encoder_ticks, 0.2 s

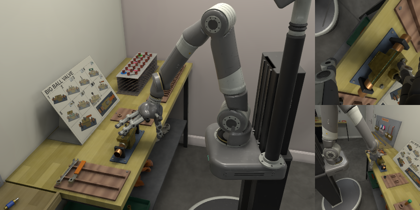R joints 19 7 -10 139 36 32 -99, 454 -127 61, 35 15 -93, 85 37 38, 152, tips 0 -93 176, 30 125 157, 0 91 178, -30 124 157. Torso joints 666. Base. Camera 306 1044 932, 5 -85 -52, -100 -3 -4
2268,2131,1930,3625,2461,2407,917,152,0,-93,176,30,125,157,0,91,178,-30,124,157,666,0,0,2048

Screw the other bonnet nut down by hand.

2251,2113,1940,3649,2464,2386,947,152,0,-93,176,30,125,157,0,90,178,-30,124,157,666,0,0,2048
